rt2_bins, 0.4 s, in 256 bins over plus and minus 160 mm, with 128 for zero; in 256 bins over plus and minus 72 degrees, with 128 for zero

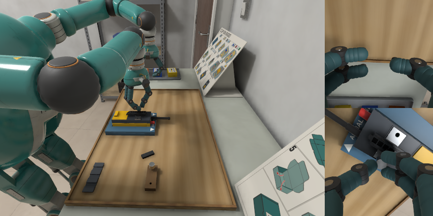R 442 40 89, 0 0 -100, -81 -59 0, 4, tips 0 -10 145, 12 11 146, -12 10 146. L 461 258 115, 0 0 -100, -100 0 0, 25, tips 0 21 129, 12 -20 131, -12 -20 130. Base. Camera 553 -517 430, -4 84 -54, 100 4 -2

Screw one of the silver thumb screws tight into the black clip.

0 129 126 128 128 128 44 255 128 132 126 128 126 128 128 125 127 128 128 128 128 128 128 204 128 128 128 128 128 128 128 128 128 128 128 128
